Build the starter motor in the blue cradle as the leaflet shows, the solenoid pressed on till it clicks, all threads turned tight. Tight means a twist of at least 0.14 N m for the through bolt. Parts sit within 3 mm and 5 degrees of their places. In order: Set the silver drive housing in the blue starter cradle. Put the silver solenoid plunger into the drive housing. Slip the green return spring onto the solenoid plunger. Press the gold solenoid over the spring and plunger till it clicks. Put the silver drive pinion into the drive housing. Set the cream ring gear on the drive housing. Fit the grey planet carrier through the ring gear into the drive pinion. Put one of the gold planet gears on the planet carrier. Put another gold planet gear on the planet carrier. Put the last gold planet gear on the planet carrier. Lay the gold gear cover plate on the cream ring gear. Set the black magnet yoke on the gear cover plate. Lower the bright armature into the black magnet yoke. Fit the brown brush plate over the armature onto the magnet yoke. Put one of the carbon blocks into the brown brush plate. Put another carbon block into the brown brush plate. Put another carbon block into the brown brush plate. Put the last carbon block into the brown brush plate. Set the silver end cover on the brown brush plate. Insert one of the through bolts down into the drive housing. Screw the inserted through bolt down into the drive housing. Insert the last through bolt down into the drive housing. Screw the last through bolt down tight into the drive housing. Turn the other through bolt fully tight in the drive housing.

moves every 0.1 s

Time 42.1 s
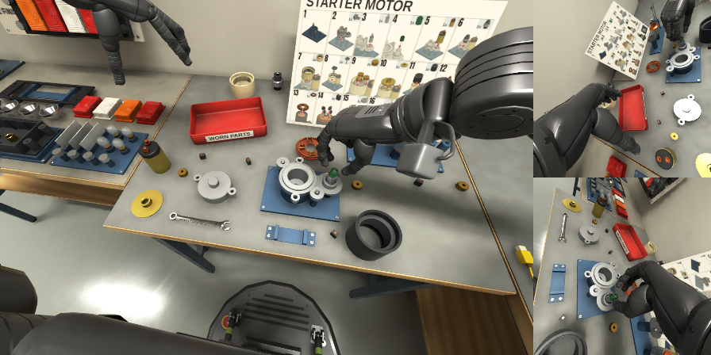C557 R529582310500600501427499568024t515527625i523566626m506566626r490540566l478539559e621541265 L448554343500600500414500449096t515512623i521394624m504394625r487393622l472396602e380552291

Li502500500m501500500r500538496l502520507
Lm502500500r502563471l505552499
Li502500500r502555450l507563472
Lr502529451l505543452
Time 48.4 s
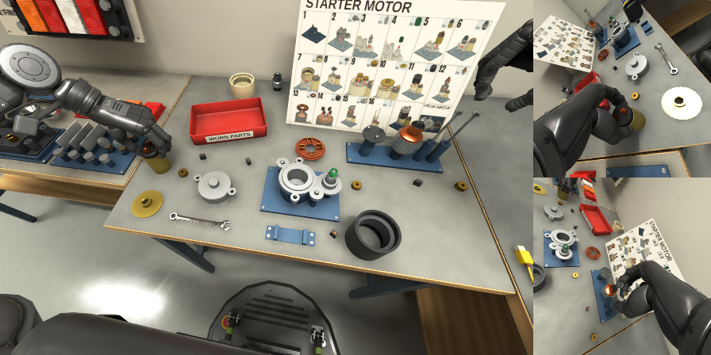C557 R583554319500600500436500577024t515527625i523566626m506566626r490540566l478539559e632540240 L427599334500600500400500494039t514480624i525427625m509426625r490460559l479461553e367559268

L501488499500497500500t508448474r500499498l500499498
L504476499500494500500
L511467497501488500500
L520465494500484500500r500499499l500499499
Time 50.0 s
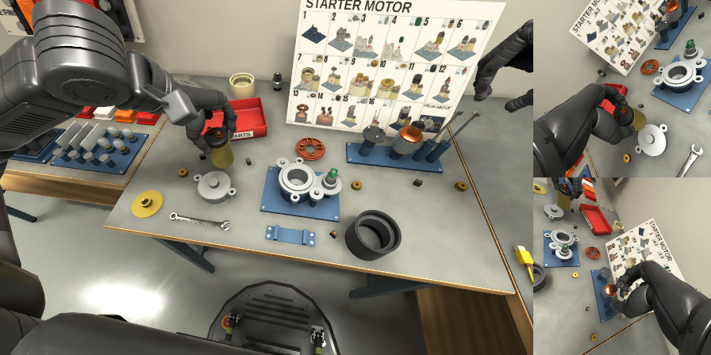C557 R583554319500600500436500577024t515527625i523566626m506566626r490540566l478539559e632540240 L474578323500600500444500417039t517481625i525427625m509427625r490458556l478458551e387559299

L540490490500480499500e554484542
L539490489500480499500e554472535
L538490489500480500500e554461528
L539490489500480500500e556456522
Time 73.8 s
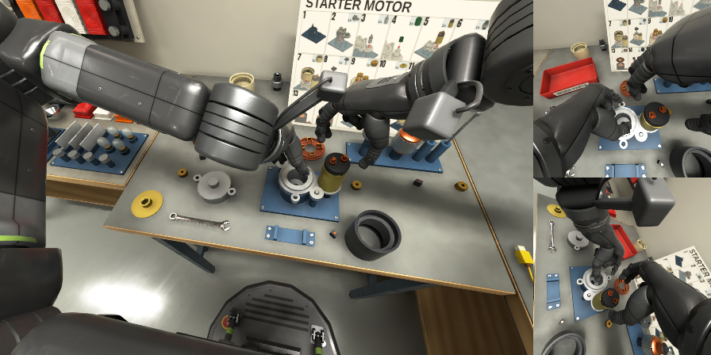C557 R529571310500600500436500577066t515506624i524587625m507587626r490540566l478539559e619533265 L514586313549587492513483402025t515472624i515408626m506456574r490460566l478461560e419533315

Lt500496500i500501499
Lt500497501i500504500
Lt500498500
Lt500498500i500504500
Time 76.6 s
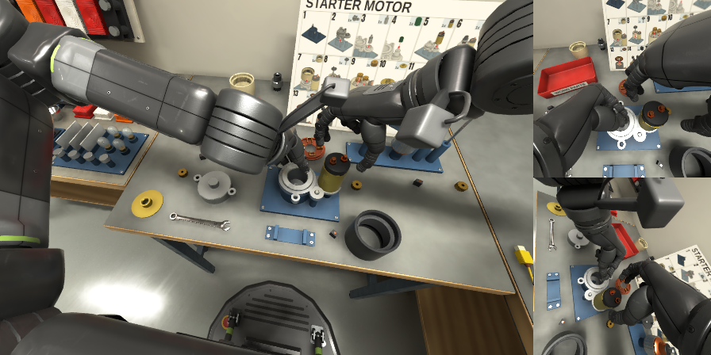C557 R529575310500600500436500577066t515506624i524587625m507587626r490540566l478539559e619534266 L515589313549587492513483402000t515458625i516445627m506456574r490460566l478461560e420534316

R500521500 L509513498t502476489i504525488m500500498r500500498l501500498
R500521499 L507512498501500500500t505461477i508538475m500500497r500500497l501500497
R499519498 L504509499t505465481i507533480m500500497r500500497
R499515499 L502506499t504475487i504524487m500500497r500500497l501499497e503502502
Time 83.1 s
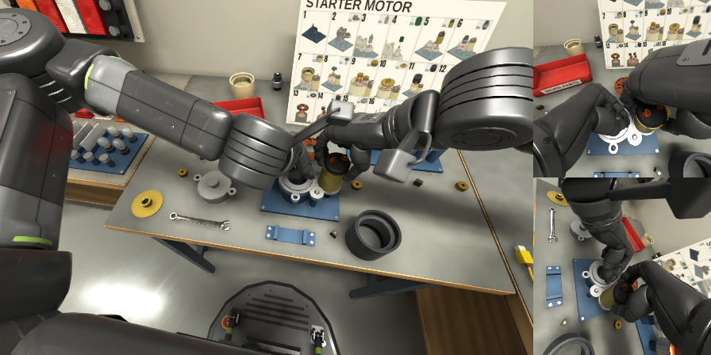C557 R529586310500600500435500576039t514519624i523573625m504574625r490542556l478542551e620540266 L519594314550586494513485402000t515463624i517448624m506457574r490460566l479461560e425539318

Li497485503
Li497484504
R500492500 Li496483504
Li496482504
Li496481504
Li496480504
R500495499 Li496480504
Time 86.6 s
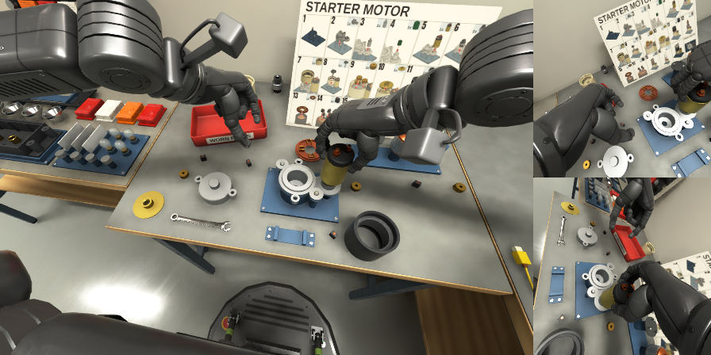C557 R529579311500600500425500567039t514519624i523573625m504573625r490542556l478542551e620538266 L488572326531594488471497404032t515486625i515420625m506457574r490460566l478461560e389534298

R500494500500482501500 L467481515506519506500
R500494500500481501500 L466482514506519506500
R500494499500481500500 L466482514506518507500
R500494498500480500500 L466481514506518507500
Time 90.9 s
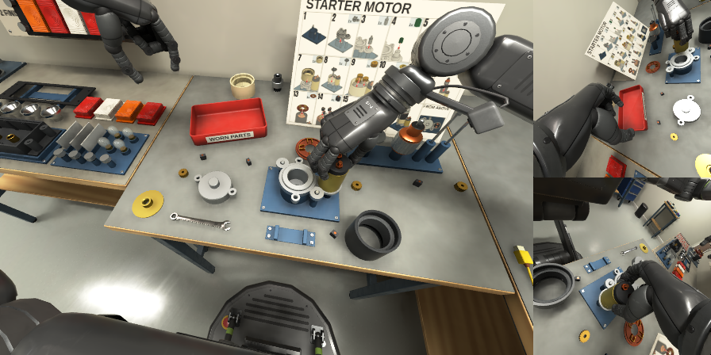C557 R530586310499600499405499470039t513519624i523573625m504573625r490543556l478542551e613553276 L448554343500600500414500449032t515486625i515420625m506457574r490460566l478461560e376539284

R501515499
R501517499t508553474i498472491
R501519499
R501520499
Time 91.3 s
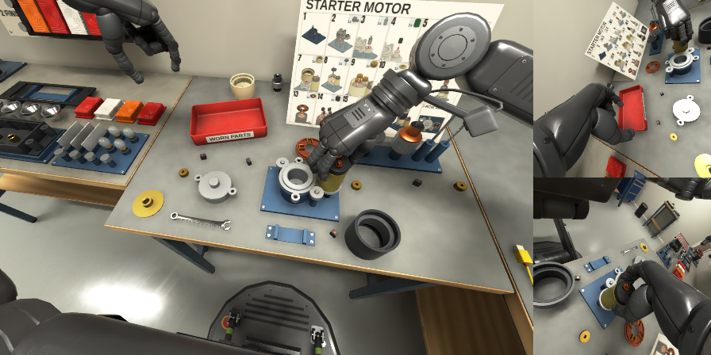C557 R530587311499600500405499470038t512519624i524571625m504572624r490543556l478542551e613553277 L448554343500600500414500449032t515486625i515420625m506457574r490460566l478461560e376539284

hold
R501499501500500500500 L501500501
hold
hold
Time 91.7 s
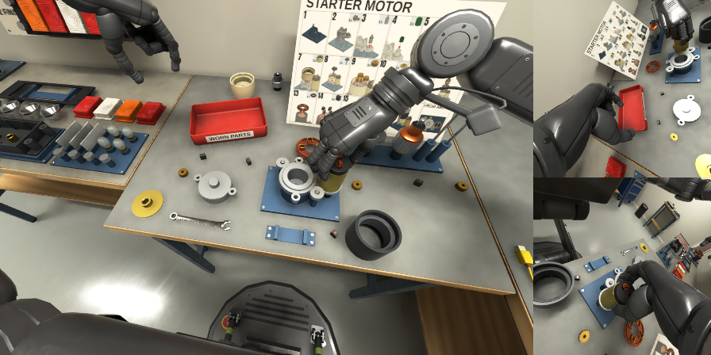C557 R530587310499600500405499470038t513519624i525572625m504573625r490543556l478542551e613553276 L448554343500600500414500449032t515486625i515420625m506457574r490460566l478461560e376539284

hold
hold
R500497500
R500494500
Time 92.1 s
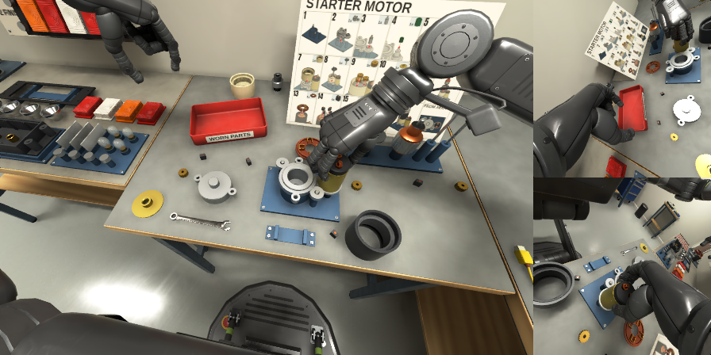C557 R530587310499600500405499470038t513519624i525572625m504573625r490543556l478542551e613553276 L448554343500600500414500449032t515486625i515420625m506457574r490460566l478461560e376538284

R500494500
hold
R501495499
hold
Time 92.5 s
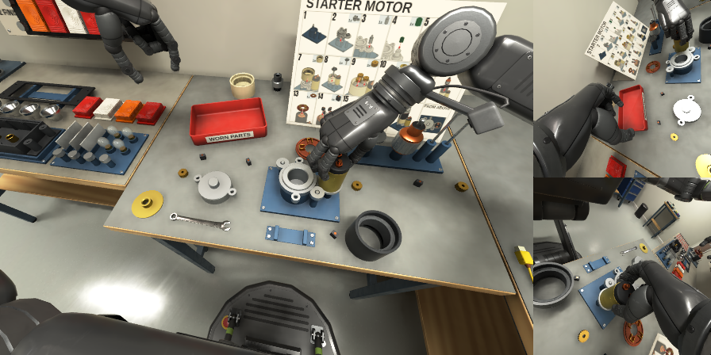C557 R530586310499600500405499470039t513519624i525572625m504573625r490543556l478542551e613553276 L448554342500600500414500449032t515486625i515420625m506457574r490460566l478461560e376538283

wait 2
R501498499
R501500499
R500502499
R500502500
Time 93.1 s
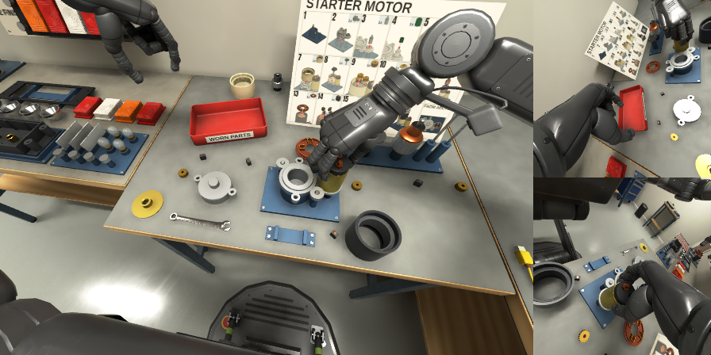C557 R530587310499600500405499470039t513519624i525572625m504573625r490543556l478542551e613553276 L448554342500600500414500449032t515486625i515420625m506457574r490460566l478461560e376538283

hold
hold
R500502500t505542485i497479494m501479492
Rt501516497i499493499m501493498
Rt500499500i500501500m500501500
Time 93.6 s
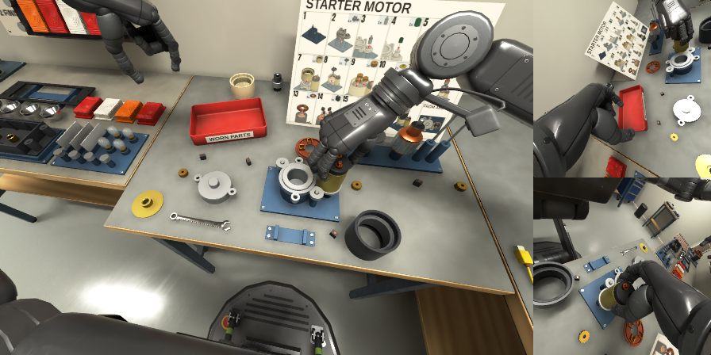C557 R530587311498600500405499470040t513518624i525572625m505573625r490543556l478542551e613554276 L448554343500600500414500449032t515486625i515420625m506457574r490460566l478461560e376539284

Rt500499500i500501500
Rt500499500i500502500m499502500
Rt499499499i499502500m499502500
R501500499t500495499i499505500m500506500r500499501l500499501
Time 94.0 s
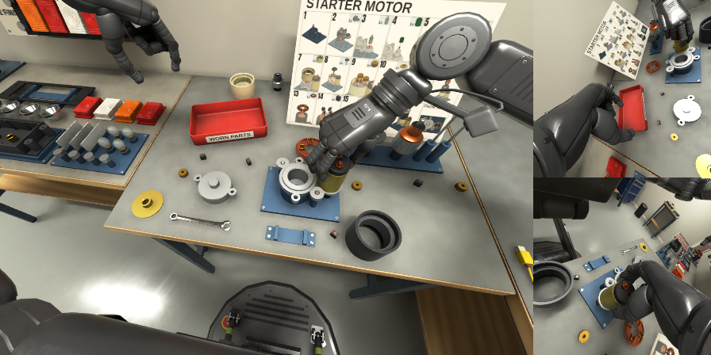C557 R530587311499600500405499470045t513516624i525576625m504576625r490543556l478542551e613554276 L448554343500600500414500449032t515486625i515420625m506457574r490460566l478461560e376538284

Rt501490499i499512500m501511500r500500503
Rt501491500i499513500m502512500r500498506l501498505
Rt501495501i499507500m502507500r500499503l501499503
Rt501500501i499500500m501501500r500497504l501499506
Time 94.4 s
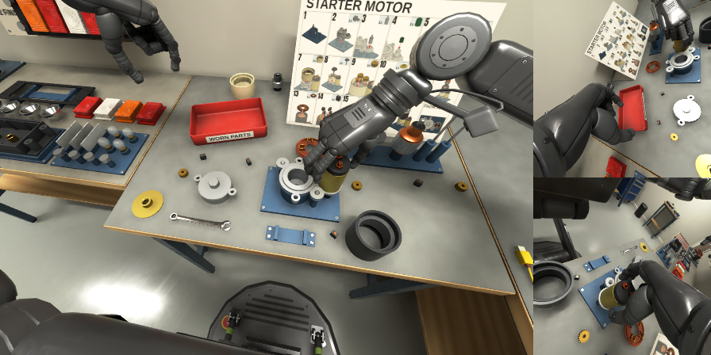C557 R530587311499600500405499470066t514507624i524588625m505587625r490541561l479540555e613554276 L448554343500600500414500449032t515486625i515420625m506457574r490460566l478461560e376538284

Rm501498500r500498504
R501498499i500498500l500499504
R501492499l500500502
R501483499r500501502l500500501
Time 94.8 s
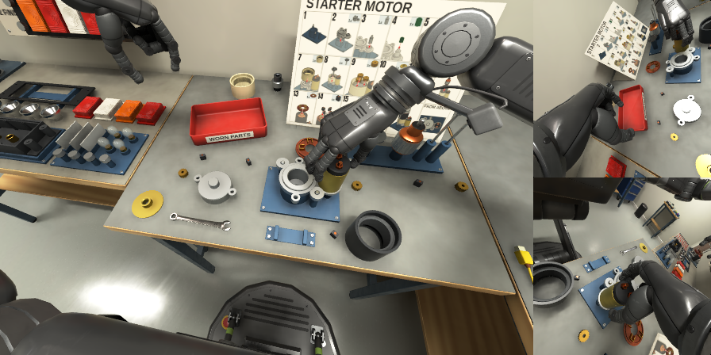C557 R530586310499600500405499470063t515508624i523585625m506586625r490539565l479539559e613553276 L448554343500600500414500449032t515486625i515420625m506457574r490460566l478461560e376538283

R500474499e498486502
R500470498e497483502
R500473498
R500479499
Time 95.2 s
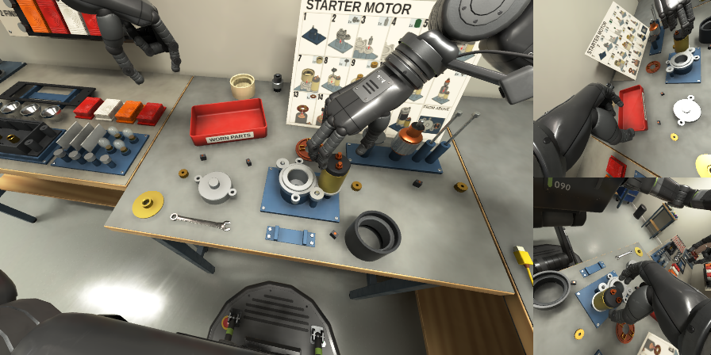C557 R530575311499600500405499470063t515508624i523585625m506586625r490540566l479539559e612548277 L448555343500600500414500449032t515486625i515420625m506457574r490460566l478461560e376539284

R501489499
hold
hold
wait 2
B501500500
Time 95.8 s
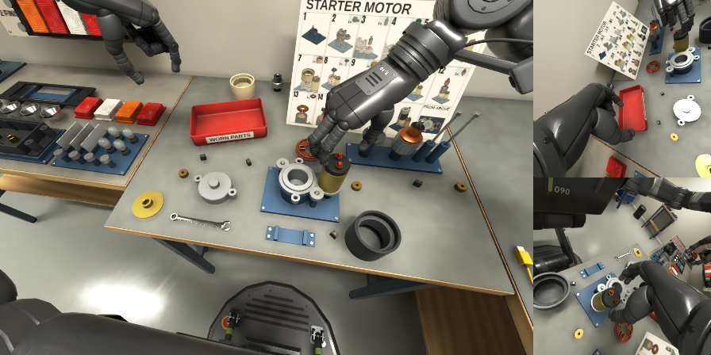C557 R530573311499600500405499470063t515508624i523585625m506586625r490540566l479539559e612547277 L448555343500600500414500449032t515486625i515420625m506457574r490460566l478461560e376539284

B508500500
B518500500
B523500500
B519500499
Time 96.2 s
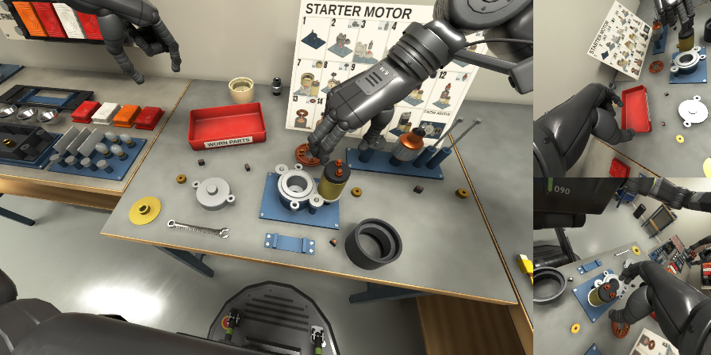C557 R530573311499600500405499470063t515508624i523585625m506586625r490540566l479539559e612547278 L448555343500600501414501449032t515486625i515420625m506457574r490460566l478461560e376539284

R501500501
hold
hold
hold
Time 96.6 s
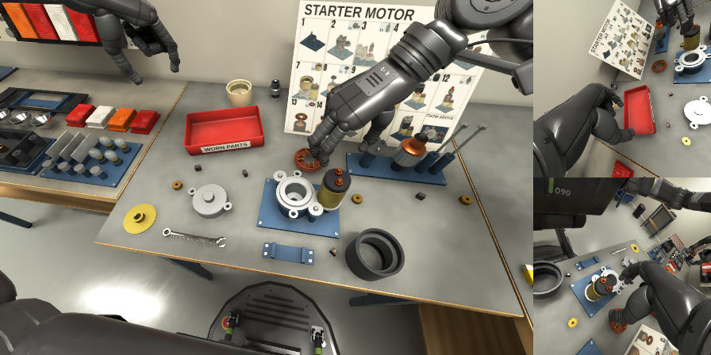C557 R530573310499600500405499470063t515508624i523585625m506586625r490540566l479539559e612547277 L448554342500600501414501449032t515486625i515420625m506457574r490460566l478461560e376539283

hold
hold
hold
hold
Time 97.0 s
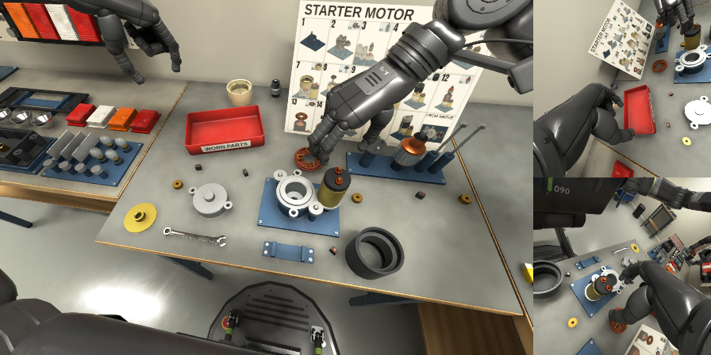C557 R530574311499600500405499470063t515508624i523585625m506586625r490540566l479539559e612547277 L448555343500600500414500449032t515486625i515420625m506457574r490460566l478461560e376539283

hold
R508496499500504500500 L507503505502502500500t500496500i500505500
R516494502500508500500 L515509514503504501500
R525490504500513500500 L523515524505506501500t500496500
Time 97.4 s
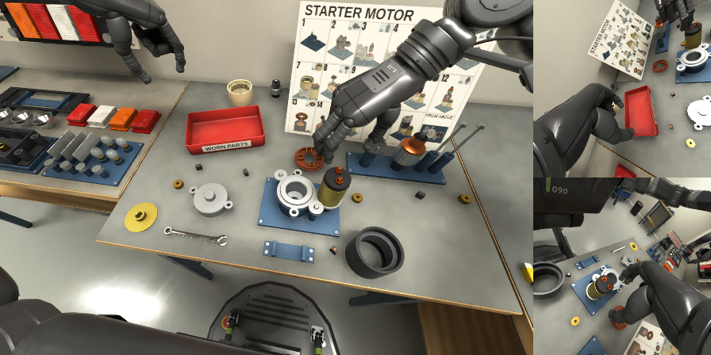C557 R533572311499600500403499475063t515508624i523585625m506586625r490540566l479539559e614547275 L451557346500600502412501452028t515483625i515424626m506457574r490460566l478461560e378539286

R531487504500517500500 L528517529506507501500t500488498i501512498m500500499r500499499l501500499
R534485503500519500500 L531519531507508502500t500499500i500501500m500499500r500499500l501500500
R535484503500519500500 L532520532508508502500
R535484503500520499500e517492473 L532521533508509501500m500500501e526501525
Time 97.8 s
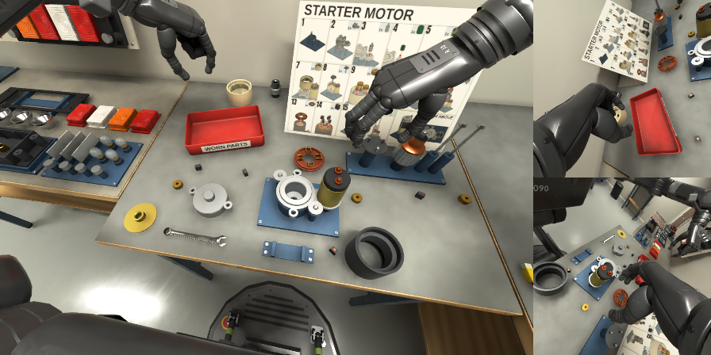C557 R546567313499600500400499501063t515508624i523585625m506586625r490540566l479539559e621545265 L463565359498599511408503462022t515479624i515428625m506456574r490459566l479461560e386540296

R534485504500520499500e515492474 L532521534508509501500t500502500e527502524
R534485504500519500500e513494475 L532520534508509501500
R535485504500519500500 L532521534508509501500
R535485504500519499500 L531521534508508501500
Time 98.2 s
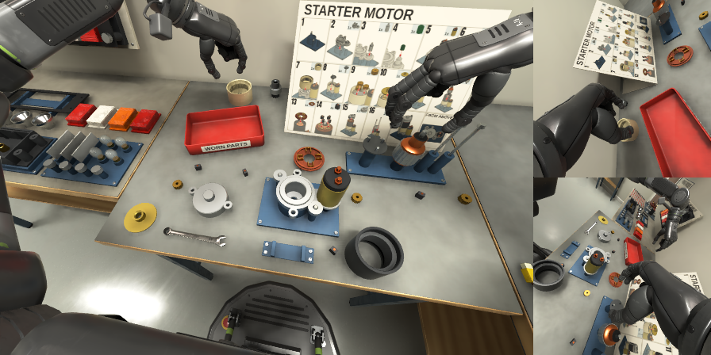C557 R560561315499600500404499528063t515508624i523585625m506586625r490540566l479539559e627543254 L476574374499598522403504475024t515481625i515426625m506457575r490459566l479461560e398541307

R534485504500520499500 L531521534508508501500
R534484504500520499500 L531520533508509501500
R533484503500519500500 L531520533509509502500
R531486503500518500500 L531521533509509501500
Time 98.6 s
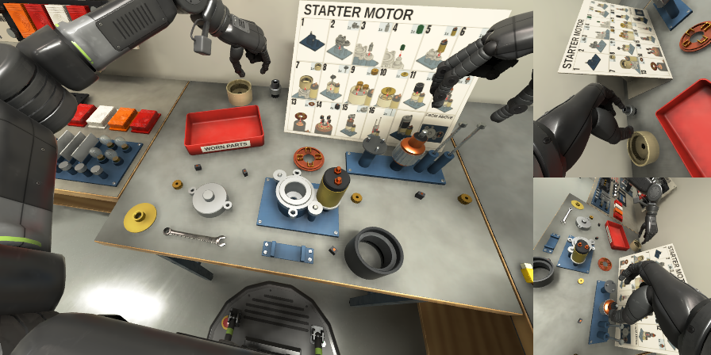C557 R574555317500600500416500554063t515508624i523585625m506586625r490540566l479539559e630542246 L489583388500595532401504487024t515481625i515426625m506457575r490459566l479461560e414547315

R528489503500517499500 L530521534508508501500
R519497502500513499500 L528520532507508501500
R510503501500509499500 L525518528507507501500
R503505500 L517517518506506501500
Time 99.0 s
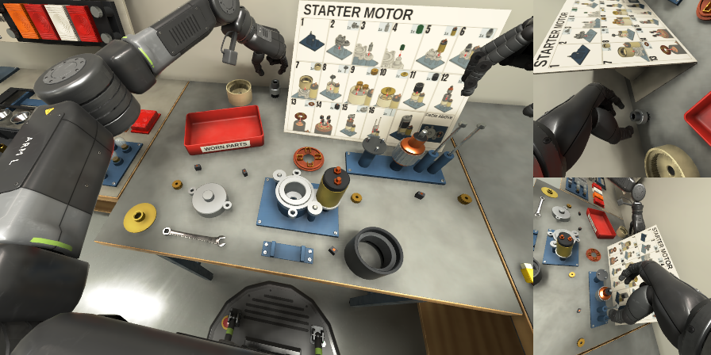C557 R583554318500600500428500569063t515508624i523585625m506586625r490540566l479539559e631542242 L501591402503591541400503499024t515481625i515426625m506457575r490459566l479461560e433553321

L507514508
R497499498501500500500 L501507502502501500500
L498502500
hold
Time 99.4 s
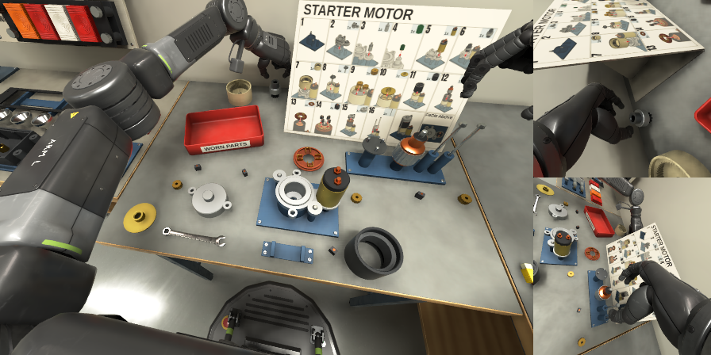C557 R583554318500600500429500570063t515508624i523585625m506586625r490540566l479539559e631542241 L503595405503590544400503502024t515481625i515426625m506457575r490459566l479461560e438555321

hold
hold
L499499499
hold
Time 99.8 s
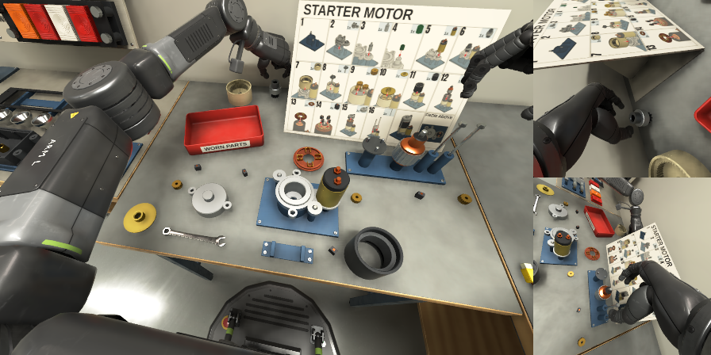C557 R583554318500600500429500570063t515508624i523585625m506586625r490540566l479539559e631542241 L503596405503590544400503502024t515481625i515426625m506457575r490459566l479461560e438555321

R498498500 L498498498e500497500
R497498500 Le500497500
L498498499
hold
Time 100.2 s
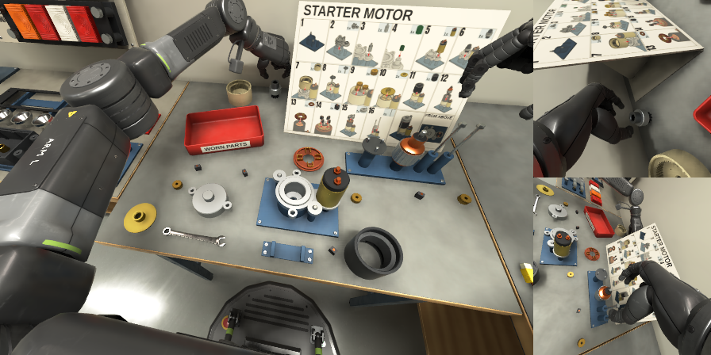C557 R583554318500600500429500570063t515508624i523585625m506586625r490540566l479539559e631542242 L503596405503590544400503502024t515481625i515426625m506457575r490459566l479461560e437555321

hold
hold
L499507501
L499514503
L499516502
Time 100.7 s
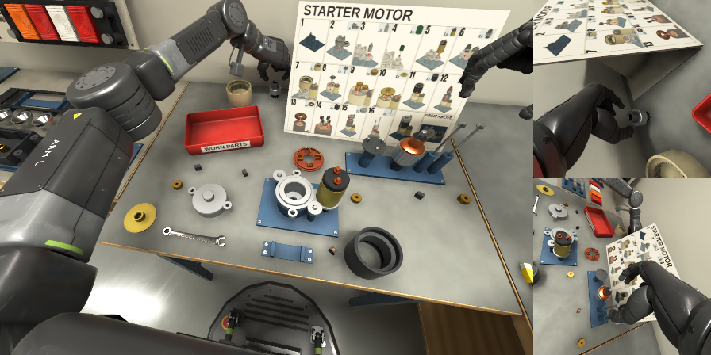C557 R583554318500600500429500570063t515508624i523585625m506586625r490540566l479539559e631542242 L503599406503590544400502502024t515481625i515426625m506457575r490459566l479461560e439556321

L500511500
L499505499
hold
hold
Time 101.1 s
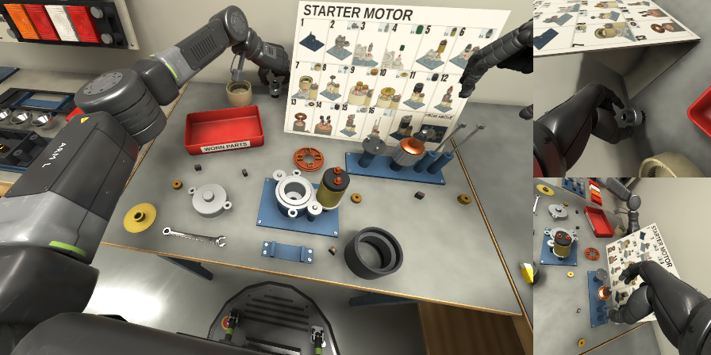C557 R582554318500600500429500570063t515508624i523585625m506586625r490540566l479539559e631542242 L503602406503590544400503502024t515481625i515426625m506457575r490459566l479461560e440558321

L499499499
hold
Lt500494500i500505500
L499499498
Li500505500
Lt500495500i500505500
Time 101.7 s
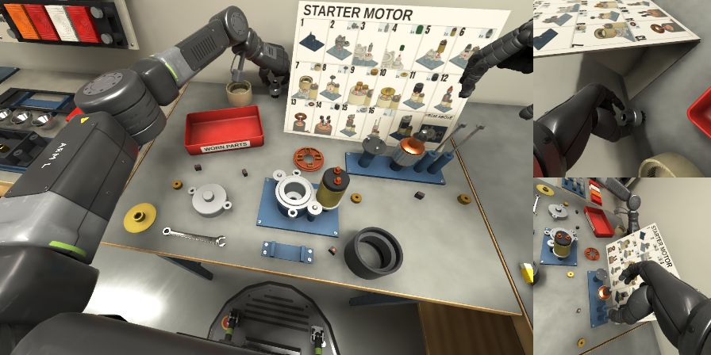C557 R583554318500600500429500570063t515508624i523585625m506586625r490540566l479539559e631542242 L503602406503590544400503502018t515476625i515430626m506457575r490459566l479461560e439558321

Lt500496500i500505500
Lt500496500i500505500
Lt499500500i500506500
Lt500499500i500502500
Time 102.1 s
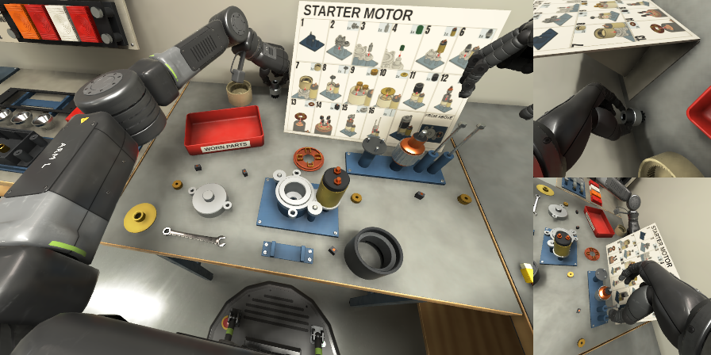C557 R583554318500600500429500570063t515508624i523585625m506586625r490540566l479539559e631542242 L503602406503590544400503502012t515473625i515435626m506457575r490459566l479461560e439558321

Lt500491498i501508498m500500499r500500499l500500499
Lt501483495i502514495m500500497r500500497l500500497
Lt502478493i503519493
Lm500500497r500500497
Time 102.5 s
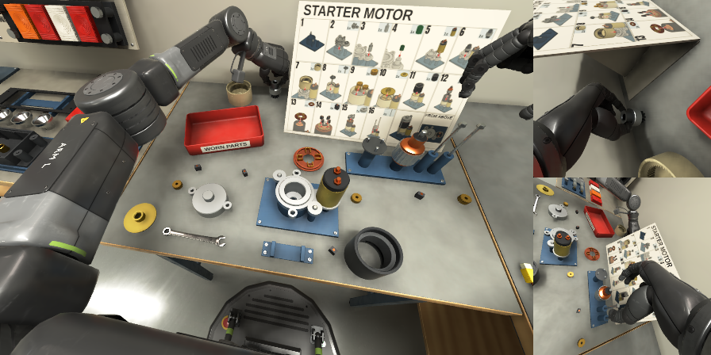C557 R583554318500600500429500570063t515508624i523585625m506586625r490540566l479539559e631542242 L503602406503590544400502502010t515472624i515437625m506456572r490459564l479461558e439558321

Lt502479493i503520493m500500497r500500497l501499497
Lm500500497
Lm500500497r500500497
Lm500500497r500500497l500500498
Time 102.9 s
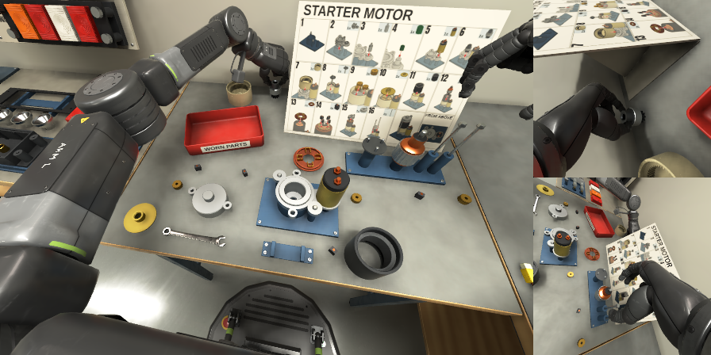C557 R583554318500600500429500570063t515508624i523585625m506586625r490540566l479539559e631542242 L503602406503590544400503502010t515471624i515437625m507456568r490459560l479460554e439558321

hold
Lm500500497r500499497l500500498
hold
L499496498m500500497r500499498l500499498
L496489495500498500500
L491480491500495500500
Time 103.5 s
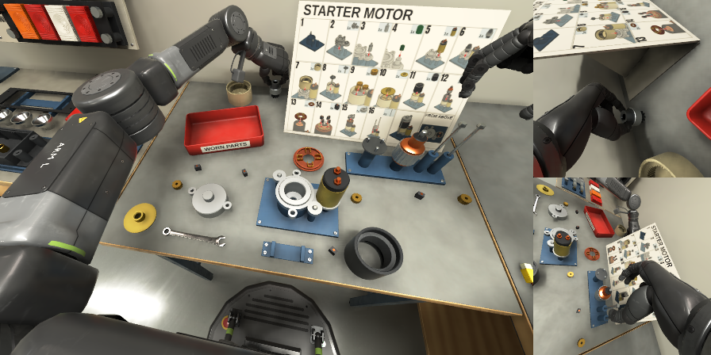C557 R583554318500600500429500570063t515508624i523585625m506586625r490540566l479539559e631542242 L503601405503590544400502501010t515471624i515437625m507456564r490459557l478459552e438558321

R499498498 L481478482500491500500m500499499r500499499l500499499e458484495
Re500497500 L473481473500488500500e446481490
L466483466500486500500e442480485
L464482462500484499500e444480480
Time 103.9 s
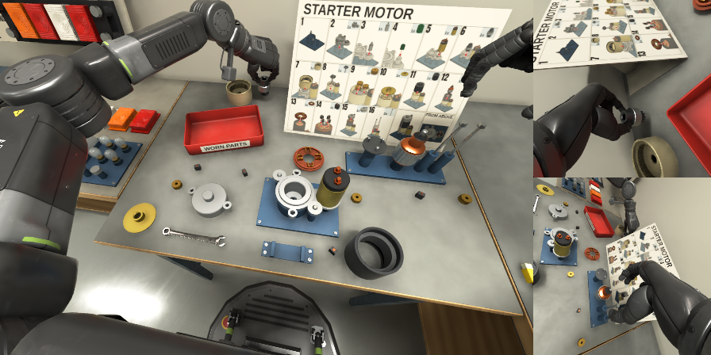C557 R583554318500600500429500570063t515508624i523585625m506586625r490540566l479539559e631541241 L493593396495590544401502486010t515471624i515437625m507455563r490458556l478458551e417550317

L466482459500483499500e451479478
L470481457499482499500e458481477
L480477454499482500500e471481481
L492475451499481500500e481481485
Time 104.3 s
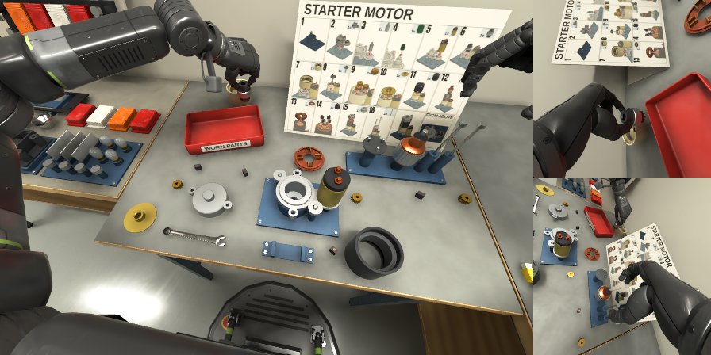C557 R583554318500600500429500570063t515508624i523585625m506586625r490540566l479539559e631541241 L480586379485590542408503462010t515471624i515437625m507455563r490458556l478458551e399542308

L506474450500482500500e496479493
L517475451499483500500
L523475452499484501500
L525475452499484501500
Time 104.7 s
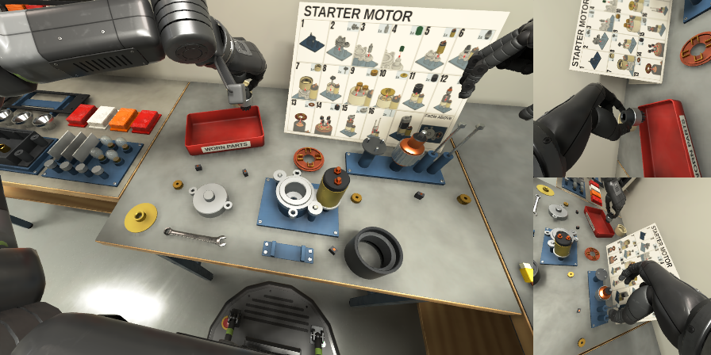C557 R583555319500600500429500570063t515508624i523585625m506586625r490540566l479539559e631541242 L485577359476590537420503440010t515471624i515437625m507455563r490458556l478458551e401534307

L525474452500484500500
L525474453500484500500e538469508
L524474452499484500500e542465505
L524475452499484501500
